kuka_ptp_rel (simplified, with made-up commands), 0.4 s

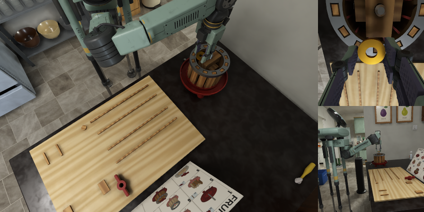R joints 18 114 -74 101 -63 100 -12, 589 280 995, 0 0 -100, 98 17 0, 39. Torso joints 591. Base. Camera 938 -102 1551, -36 19 -91, 46 89 0

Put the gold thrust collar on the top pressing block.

PTP_REL {A1 -8.41, A2 0.73, A3 -3.47, A4 -6.99, A5 -0.99, A6 -0.20, A7 0.63}
GRIP(30.1)
